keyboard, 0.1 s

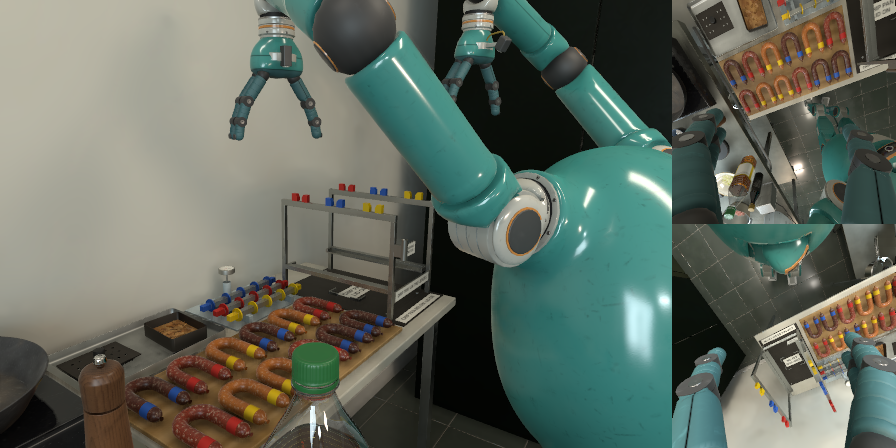R 278 -14 994, 0 100 0, -85 0 -52, 126, tips 0 -75 146, 12 74 147, -12 74 147. L -98 31 814, 0 100 0, 85 0 52, 126, tips 0 75 145, 12 -74 147, -12 -74 147. Base. Camera 504, 0 23 97, 100 -1 0

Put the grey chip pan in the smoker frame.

B 14 4 0.3
